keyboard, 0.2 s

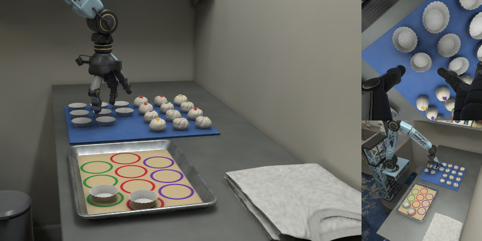R -248 435 1565, 1 100 3, 34 -4 94, 78, tips 0 -52 176, 30 124 157, 0 49 178, -30 125 157. Base. Camera 523, 1 30 95, 100 -3 0

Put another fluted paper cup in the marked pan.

> d1 f10
